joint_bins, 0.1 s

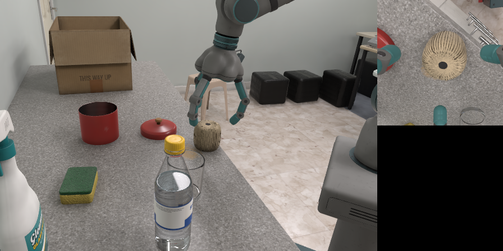R joints -33 -6 13 108 -2 56 -109, 467 197 105, 14 6 -99, -79 61 -7, 116, tips 0 -67 179, 59 34 179, -59 34 179. Camera 152 920 448, 41 -80 -44, -88 -47 4

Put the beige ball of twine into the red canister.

128 129 131 130 128 122 129 149 128 123 128 131 130 128 125 130 128
